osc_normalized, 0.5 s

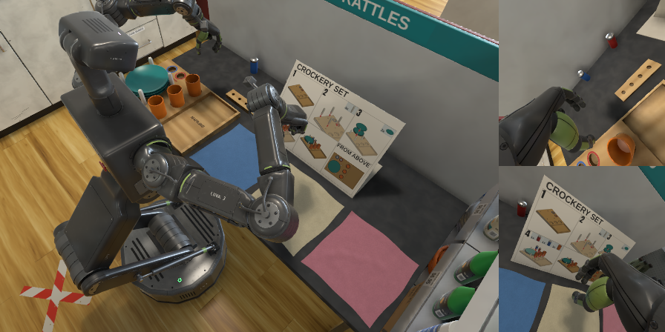R 414 -287 1019, 0 1 -100, 98 -18 0, 21, tips 15 29 124, 24 65 125, 7 65 125, -10 40 66, -21 39 59. L 480 227 1004, -18 13 -97, -98 7 19, 56, tips 15 -12 124, 24 -82 126, 6 -82 125, -10 -40 66, -21 -39 59. Base. Camera -82 -699 1753, 37 44 -82, 77 -64 0

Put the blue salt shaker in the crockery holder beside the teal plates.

[0.000, 0.000, 0.000, 0.000, 0.000, 0.000, 0.57, 0.000, 0.000, 0.000, 0.000, 0.000, 0.000, 0.000, 0.000, 0.000, 0.000, 0.000, 0.000, 0.000, 0.000, 0.000, 0.222, -0.031, -0.065, 0.112, -0.119, -0.560, -0.16, 0.000, 0.000, 0.000, 0.000, 0.000, 0.000, 0.000, 0.000, 0.000, 0.000, 0.000, 0.000, 0.000, 0.000, 0.000, 0.000, 0.000, 0.000]
